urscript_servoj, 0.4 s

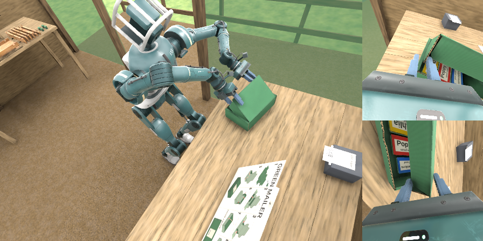R joints 126 -2 -126 101 75 -52 20, 505 55 938, 65 8 -76, 76 -1 65, 54. L joints 54 69 -66 130 15 -60 75, 516 262 927, 89 -3 -45, -2 -100 2, 20. Torso joints 317. Base. Camera 755 -575 1744, -44 40 -80, 81 57 -16
servoj([2.2034, -0.0405, -2.1970, 1.7686, 1.3099, -0.9102, 0.3576]) # right
rq_move(129) # right
servoj([0.9342, 1.2130, -1.1446, 2.2755, 0.2652, -1.0521, 1.3010]) # left
rq_move(208) # left
set_torso([0.317])
set_base([0.000, 0.000, 0.0000])

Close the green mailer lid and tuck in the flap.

servoj([2.1968, -0.0511, -2.1948, 1.7545, 1.3161, -0.9133, 0.3511]) # right
servoj([0.9124, 1.2165, -1.1471, 2.3050, 0.2321, -1.0750, 1.3257]) # left
set_base([0.000, 0.000, -0.0003])
